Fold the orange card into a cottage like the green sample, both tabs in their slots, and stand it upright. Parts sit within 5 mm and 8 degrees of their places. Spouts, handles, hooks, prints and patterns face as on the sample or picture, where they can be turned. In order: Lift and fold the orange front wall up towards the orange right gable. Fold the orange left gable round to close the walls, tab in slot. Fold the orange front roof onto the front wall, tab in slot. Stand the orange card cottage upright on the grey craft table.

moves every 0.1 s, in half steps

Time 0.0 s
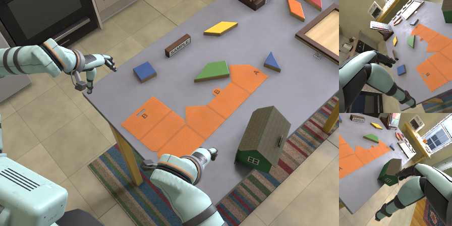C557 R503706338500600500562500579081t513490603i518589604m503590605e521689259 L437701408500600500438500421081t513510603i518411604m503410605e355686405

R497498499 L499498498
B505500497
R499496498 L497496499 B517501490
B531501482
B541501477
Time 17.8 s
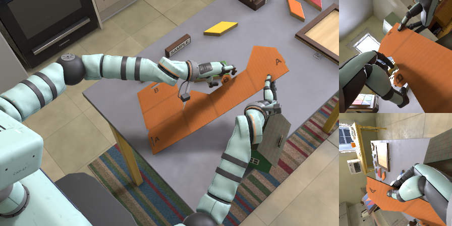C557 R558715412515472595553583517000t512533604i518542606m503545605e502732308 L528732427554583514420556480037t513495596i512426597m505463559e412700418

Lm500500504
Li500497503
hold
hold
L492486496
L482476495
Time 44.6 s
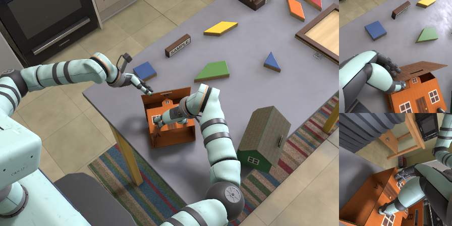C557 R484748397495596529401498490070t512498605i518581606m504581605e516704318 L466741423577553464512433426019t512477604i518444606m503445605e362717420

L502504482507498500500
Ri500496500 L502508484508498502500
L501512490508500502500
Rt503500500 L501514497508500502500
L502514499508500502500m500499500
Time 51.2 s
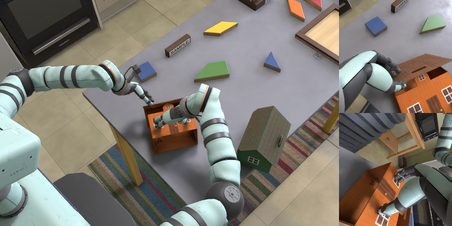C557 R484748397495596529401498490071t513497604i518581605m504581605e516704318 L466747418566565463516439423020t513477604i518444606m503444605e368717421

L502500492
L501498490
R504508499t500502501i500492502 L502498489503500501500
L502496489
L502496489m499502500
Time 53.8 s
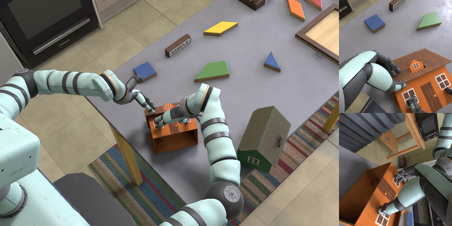C557 R485748397495596528401498490071t513498604i518581605m504581605e516704318 L468746410566566465516441421020t512477605i518444606m504443605e372718420

R502508499 L501494502497502502500
R499508498 L502490506495502503500
Rt500500501 L501488509498502504500m500501500
L499492506499502503500
hold
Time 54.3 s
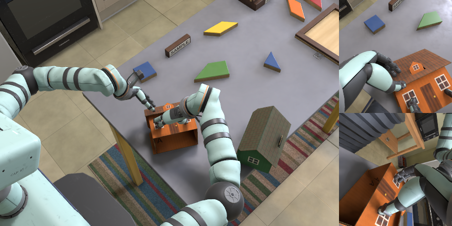C557 R484748397495596529401498490070t513498604i517579605m504581605e516704318 L468745412564567462517440422020t512477605i518444606m503444605e372716422

hold
Ri501492501
hold
L504500502497502502500
Ri501493501 L507502510494506506500
L512508521492510510500
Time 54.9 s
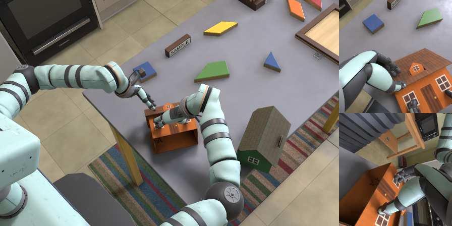C557 R484748397495596529401498490070t513498605i518579605m504581605e516704318 L469745413560568458516438423020t512477605i518444606m503444605e373715422

L517514532488516515500
Ri501494501 L521516539484518520500e543490503
L521518539484518520500
L517514529488516515500
L509506518492510510500
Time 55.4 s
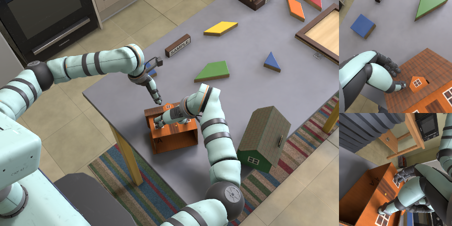C557 R484748397495596529401498490070t513498605i518580605m504581605e516704318 L473750422541569441515431429020t512477605i518444606m503444605e383712423

Ri501494501 L506500508496504505500
L501500502499502503500
Rt500500499
hold
Ri501495501
Lt500503500i500495500m500499500
Rt500500501 Lt500518502i500479500m500487501
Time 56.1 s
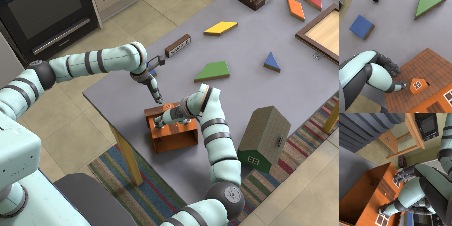C557 R484748397495596529401498490070t513498604i518580606m504581605e516704318 L473751423539569440515430430021t512477605i518444606m503444605e386712423

Lt499536497i500463495m500469498
Lt498545488i500454485m500456491
Lt499538484i500467486m500461488
Li500480488m500472487
Ri501496501 Lt502510492m500486491
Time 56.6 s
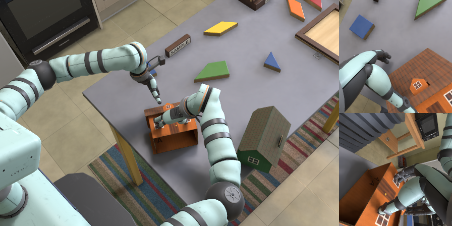C557 R484748397495596529401498490070t513498605i518580606m504581605e516704318 L473751423539569440515430430081t511527593i518394593m503396596e386712423

Lt502504496i500496497
Lt501501499i500500501m500502501
R499500498t500499499 L502502496t500499501i500500501m500501501
R499490498i501496500 L506508491t500497502i500502501m500502501
R504474492 L511516483i500504502m500502502
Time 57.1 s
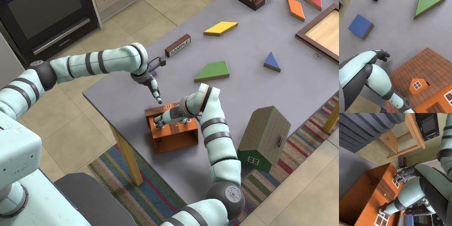C557 R484747397496596529400499490069t513498604i518577606m504581605e516703318 L474752422539569440515430430081t512529591i518391591m503392593e386712422

R509462482500500500500i500501499 L515522476t500499500i500504502m500501500
R524470460501498504500i499504499 L514520474t500501499i500499500
R541484439499496510500 L510514479t500501499i500499499m501500500
R555494423498496511500i499503500 L508510483t500498502i500501500m500501501
R559498415498496511500 L506508487i500503503m500502503
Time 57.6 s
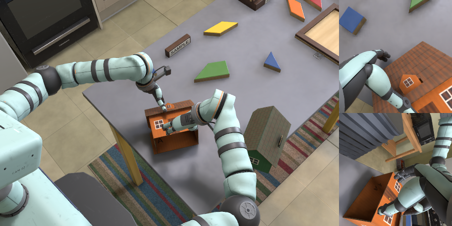C557 R493741385491596528401494488071t513497604i518580605m504581605e524702306 L477757417539569440515430430081t513529591i518393592m504393593e389715420

R561498414499496513500 L502504492t500493506i500508507m500507506
R561498414499496513500t500501501 Lt500489507i500510507m500512508
R557500419499496513500 L499498498i500513508m500513508
R550498426498496511500e514500445 Lt500500501i500513507m500512507
R537498444497498509500 Lt500505497i500507504m500505502
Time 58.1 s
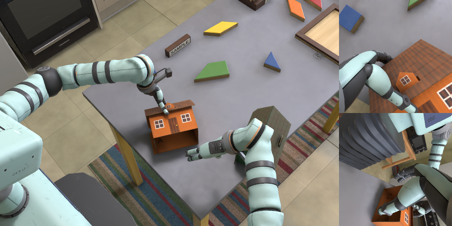C557 R509741363479594527403483485070t513498605i517581605m504581605e531701286 L478758416539569440515430430081t513522597i518406602m504407603e389716420

R525500465497498507500 Lt500501499i500499499m500498498
R512498482 L498492501504500499500t500496501
L499486503508502502500t500496502i500498498m500497498
L501474502514506503500t500493503i500504501m500503501
L504460502522508505500t500502499i500498499m500498500
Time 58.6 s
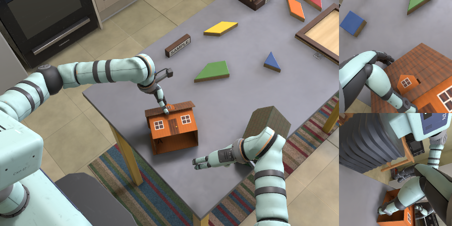C557 R512742358476594526403479485070t513498605i517581605m504581605e532701282 L478756417537573443514435425081t513520597i518407601m504406602e390714421

L507454503529510505500t500497502i500503502m500503502
L508452502532512505500t500492505i500505503m500503502
L509458499531514503500t500489506i500503502m500504503
L508464497531514503500i500503502m500504502
L507470496533512502500t500494502i500502501m500504501
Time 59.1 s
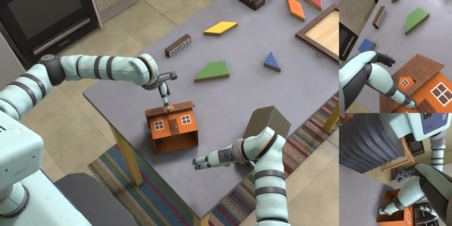C557 R512742358476594526403479485070t513498605i517581605m504581605e532701282 L481745418529589463507460409081t513511603i518410604m504410605e396706423

L504480495524508501500t500497501i500502501m500501500
Lt500497501m500501500
Lt500502500m500501500
Lt500501500m500499500
L496500501497500499500t500507497i500494497m500494498
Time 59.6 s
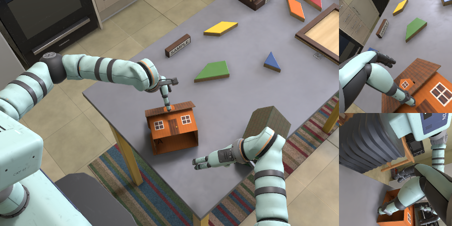C557 R512742358476594526403480485070t513498605i517581605m504581605e532701282 L481743418527592472504470405081t513510604i518412605m504412605e397704423

L494502502492498498500t500511494i500489493m500488494
L491508504483494499500t501515491i500484489m500486491
L486516507474492500500t500512493i500487492m500488492
L484520508468492499500
L483520511466492499500
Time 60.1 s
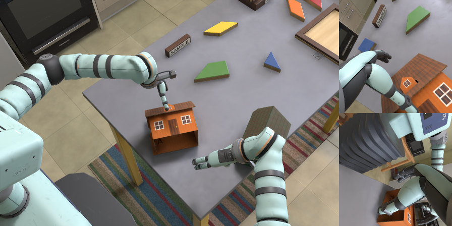C557 R512742358476594526403480485070t513498605i517581605m504581605e532701282 L479747419529585457508453412081t513525595i518395595m504396596e394706423

L482520509466492499500t498501498
L484520508468492499500t499500499
L489520502476492499500t500500499
L496520493483494499500
L503520486
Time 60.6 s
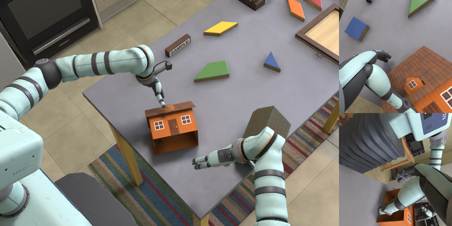C557 R512742358476594526403480485070t513498605i517581605m504581605e532701282 L476753420534571438514431429081t512526594i518395594m504395595e390711422

L507522478497500499500
L508518480
L506512487
L502508489
L502504492
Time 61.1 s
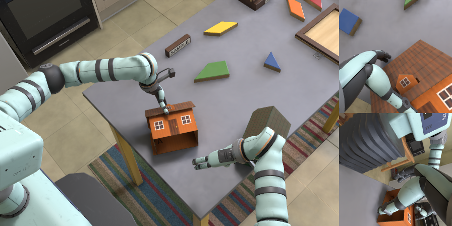C557 R512742358476594526403480485070t513498605i517581605m504581605e532701282 L479758416534570437514430429081t512526593i518395594m504395595e392714421

L501500494
L498498497
hold
Lt500496503i500508505m500505504
Lt500491506i500514508m500511507
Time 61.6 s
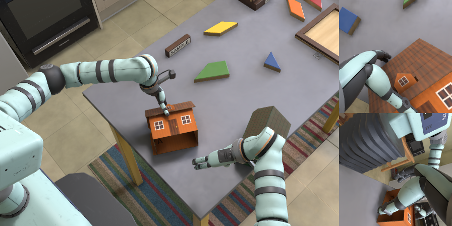C557 R512742358476594526403480485070t513498605i517581605m504581605e532701282 L479758415534570437514430429081t512526594i518396595m504395596e392714420

Lt500489507i500514509m500512508
Lt500493505i500512507m500512507
Lt500502499i500502501m500500499
Lt500501499i499502500m500498498
L499498498t501498500i499501499
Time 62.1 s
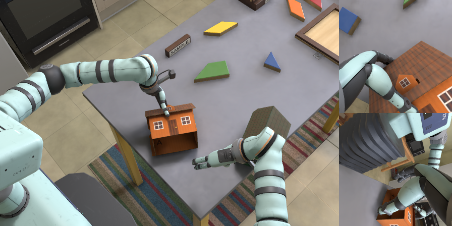C557 R512742358476594526403480485070t513498605i517581605m504581605e532701282 L479758415534570437514431429081t512523597i518407603m504406602e392714420

Lt501494502i500502500m500503501
Lt500492503i500504501m500504502
hold
Lt499495502i500505502m500502501
Lt499495502i500506502
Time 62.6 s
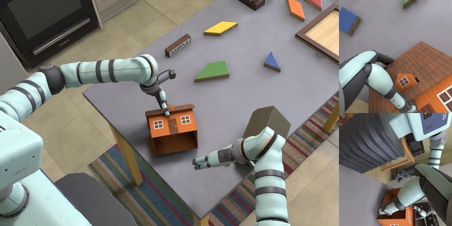C557 R512742358476594526403480485070t513498605i517581605m504581605e532701282 L479758415534570437513431429081t513517599i518407603m504409603e392714420

hold
Lt500494502i500508502m500502500
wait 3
Li499507502m500502501
L496496498
hold
hold
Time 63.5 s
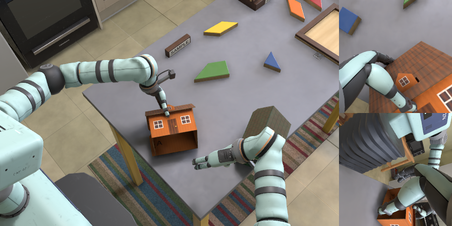C557 R512742358476594526403480485070t513498605i517581605m504581605e532701282 L479758415534570437514431429081t513517599i518408603m504409604e392714420

L498496497501500502500
L498494497503500501500
L499490496507500500500
L498486494510500501500
L498486494510502501500t498496502i500506502m500503501
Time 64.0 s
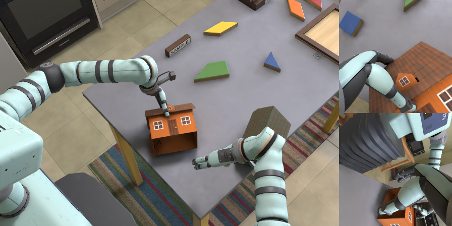C557 R512742358476594526403480485070t513498605i517581605m504581605e532701282 L479756414533574441514435425081t513517599i518408603m504409604e392713421

L498486494510502501500
L498490494507500500500
L499492496504500499500
hold
hold
hold
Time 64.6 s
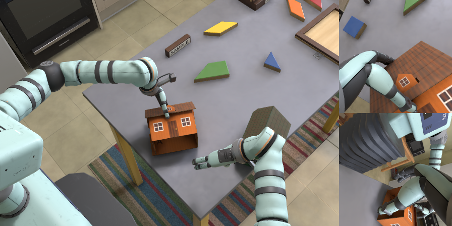C557 R512742358476594526403480485070t513498605i517581605m504581605e532701282 L479755414532577445514439422081t512518600i518408603m504409604e393712421

L499494498503502501500
L499490498506502501500
L500484500511504502500
L501480502516506502500
L506476501521508503500t500495501i499506502
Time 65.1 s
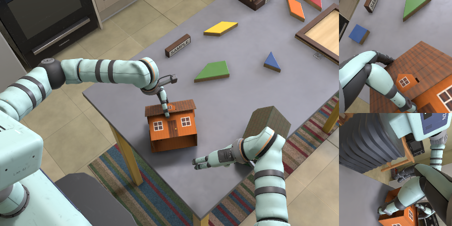C557 R512742358476594526403480485070t513498605i517581605m504581605e532701282 L479752414529583452511447416081t512518600i518408603m504409604e394709422

L508470502527510504500
L509470499528512503500e521486498
L507472496528512503500
L506474494527512501500
L504480495524510501500
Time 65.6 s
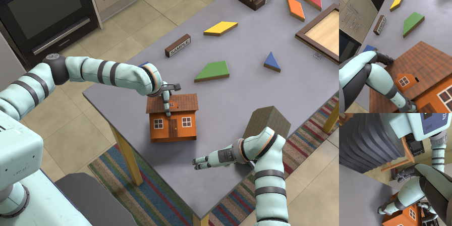C557 R512742358476594526403479485070t513498605i517581605m504581605e532701282 L482746414523593472502471404081t512517599i518408603m504409604e399705422

L504480492526510500500
L503480491528512498500
L504482488529512497500
L504484485531512499500
L503486483531512499500
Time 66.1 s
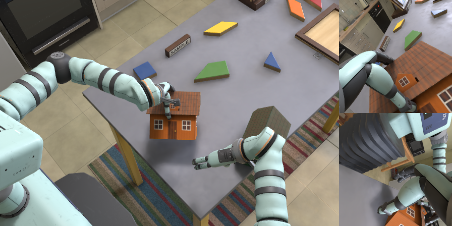C557 R512742358476594526403480485070t513498605i517581605m504581605e532701282 L484742412522597496491498400081t512517599i518408603m504409604e403702421

L502490482531512496500
L501492480530510495500
L498494479530510495500
L497498478530512495500e506526487
L496500476530512495500e501542483
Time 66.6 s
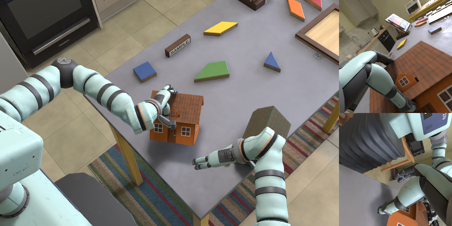C557 R512742358476594526403479485070t513498605i517581605m504581605e532701282 L484741408528594522481528406081t512517599i518408603m504409604e406705419

L493504476529512493500e498546479
L492506474531512492500e495544482
L491508472531512492500e495540482
L490512473529512490500e492536481
L488514472529512490500e489532483
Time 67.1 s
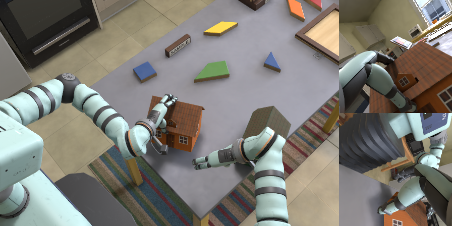C557 R512741358476594526403479485070t513498605i517581605m504581605e532701282 L483743402538581544474555420081t512517599i518408603m504409604e405717414

L486516471531512489500e490530485
L484518472528512488500e488528486
L485516474526512488500e489526488
L486514478522510490500e489522488
L489512483516506492500e488520489
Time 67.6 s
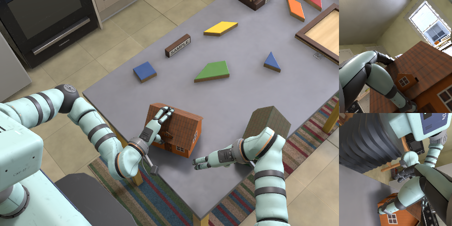C557 R512742358476594526403479485070t513498605i517581605m504581605e532701282 L480748395551565557473575439081t512517599i518408603m504409604e401725410

L491508489511504495500e491514489
L494506494508502497500e494510494
L496502498e496506498
hold
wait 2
L499498498
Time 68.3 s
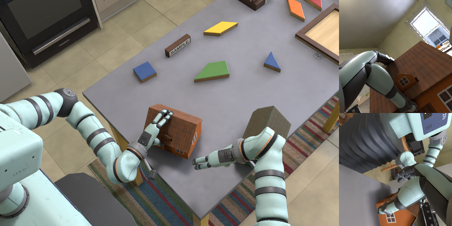C557 R512742358476594526403479485070t513498605i517581605m504581605e532701282 L480749394553561559474578443081t512517599i518408603m504409604e399728408

L498500497503500501500e498506497
L496502498e494510494
L497504499e492508496
Le496504498
hold
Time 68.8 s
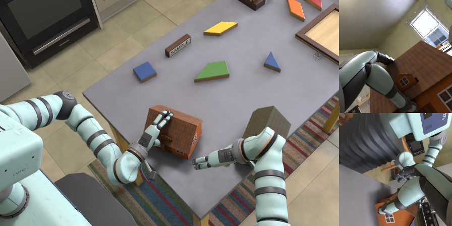C557 R512741358476594526403480485070t513498605i517581605m504581605e532701282 L480750394552560560474578444081t512517599i518408603m504409604e398730407

hold
L497498499t498498501i500503501m500501500
Lt500501500i500499500m500501500
Lm500499499
Lt500501499i500498499m500498499
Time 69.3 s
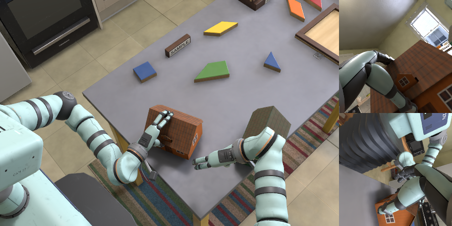C557 R512742358476594526403479485070t513498605i517581605m504581605e532701282 L480750394552560560474578444081t512519599i518406602m504408604e398730407

Lt500501499i500498499m500497499
Lt500502498i500497498m500497498
Lt502508494i500488491m500490493
Lt499513487i500482484m500487490
Lt500510490i500484486m500486490
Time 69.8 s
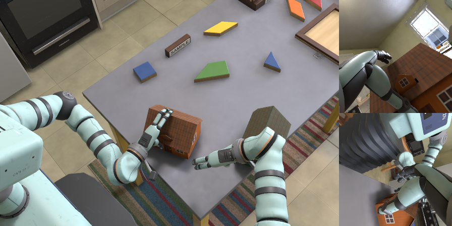C557 R512742358476594526403479485070t513498605i517581605m504581605e532701282 L480750394552560560474578444081t512529591i518394593m503397596e398730407

Lt500505495i500492493m500490493
Li500499499
hold
Li500501501
hold
L495494496
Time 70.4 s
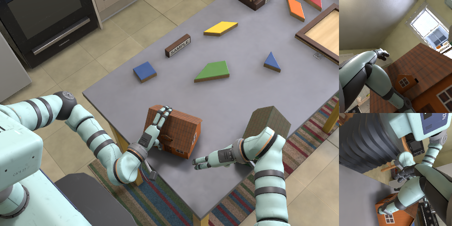C557 R512742358476594526403479485070t513498605i517581605m504581605e532701282 L480750394552560560474578444081t513531589i518390589m503389591e398730407

L489488491
L485480488498500501500e485512496
L483474492496500501500e482512498
L487468506489500505500
L490462525482500509500
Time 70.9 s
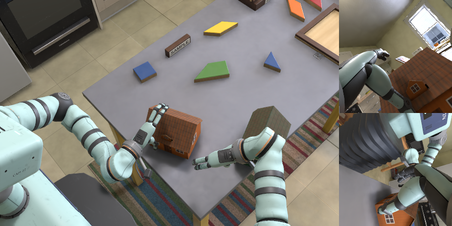C557 R512742358476594526403480485070t513498605i517581605m504581605e532701282 L477744393550566556471574439081t513531589i518390589m503389591e395732407

L494456542476500511500
L496452548470500513500
L495448551468500514500e484462534
L495446551469500515500e487458535
L494448549469500515500e491460530
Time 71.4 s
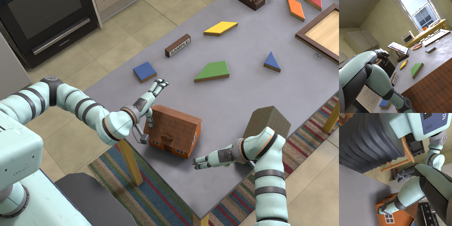C557 R512742358476594526403479485070t513498605i517581605m504581605e532701282 L476732406540585534463549421081t513531589i518390589m503389591e390723416

L495452544473500513500e492464524
L496462534479500509500
L495474522486500507500
L496486512
L498492504498500501500
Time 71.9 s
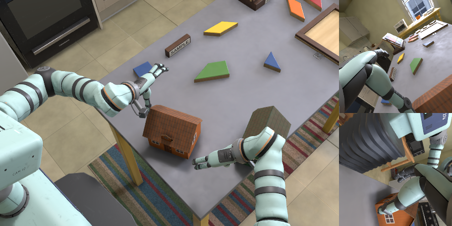C557 R512742358476594526403480485070t513498605i517581605m504581605e532701282 L475725413534592520459534415081t513531589i518390589m503389591e389716420

hold
hold
hold
hold
hold
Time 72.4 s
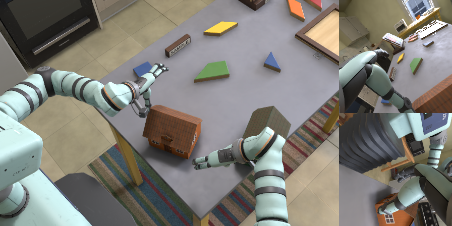C557 R512742358476594526403480485070t513498605i517581605m504581605e532701282 L475725413534592520459534415081t513531589i518390589m503389591e389716420

hold
hold
hold
hold
hold
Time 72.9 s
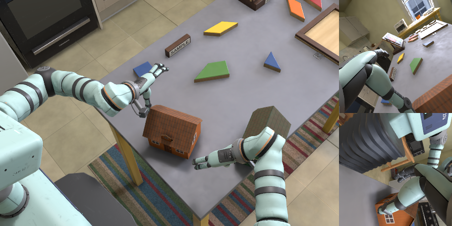C557 R512742358476594526403480485070t513498605i517581605m504581605e532701282 L475725413534592520459534415081t513531589i518390589m503389591e389716420

done
